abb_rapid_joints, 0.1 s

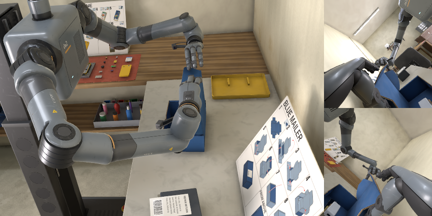R joints 39 67 -61 97 -8 48 62, 521 -76 1022, 13 72 -68, -3 69 72, 96, tips 17 -11 123, 29 105 124, 6 107 125, -18 107 121. L joints 18 46 -8 100 126 -71 -74, 526 127 1020, 10 -72 -68, 4 69 -72, 96, tips 18 11 122, 29 -102 125, 6 -107 124, -18 -107 121. Torso joints 689. Base. Camera 579 -1117 1686, -13 82 -55, 99 9 -10
T_ROB_R: MoveAbsJ [38.6,67.3,-61.0,96.8,-8.3,48.0,61.9], vmax, fine, tool0;
T_ROB_R: g_MoveTo 96.0;
T_ROB_R: Set_thumb [17.4,-10.9,122.5];
T_ROB_R: Set_index [29.0,105.5,123.7];
T_ROB_R: Set_middle [5.6,107.3,124.6];
T_ROB_R: Set_ring [-18.0,106.6,120.9];
T_ROB_L: MoveAbsJ [18.2,45.5,-8.1,100.5,126.0,-70.8,-73.7], vmax, fine, tool0;
T_ROB_L: g_MoveTo 96.0;
T_ROB_L: Set_thumb [17.5,10.6,122.2];
T_ROB_L: Set_index [28.6,-101.9,124.8];
T_ROB_L: Set_middle [5.6,-106.6,124.4];
T_ROB_L: Set_ring [-18.0,-106.9,121.2];
Set_torso [688.7];
Set_base [0.0,0.0,0.0];

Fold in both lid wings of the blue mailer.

T_ROB_R: MoveAbsJ [36.1,69.5,-59.6,102.3,-7.2,36.7,64.7], vmax, fine, tool0;
T_ROB_R: Set_thumb [16.5,-10.9,122.5];
T_ROB_R: Set_index [28.8,105.9,123.5];
T_ROB_R: Set_middle [5.6,107.1,124.6];
T_ROB_R: Set_ring [-17.6,107.0,121.1];
T_ROB_L: MoveAbsJ [15.1,48.2,-8.9,106.6,121.2,-60.2,-66.7], vmax, fine, tool0;
T_ROB_L: Set_thumb [18.3,9.9,122.6];
T_ROB_L: Set_index [28.8,-106.0,123.4];
T_ROB_L: Set_middle [5.6,-105.9,124.9];
T_ROB_L: Set_ring [-17.8,-106.7,121.1];
Set_base [0.1,0.0,0.0];
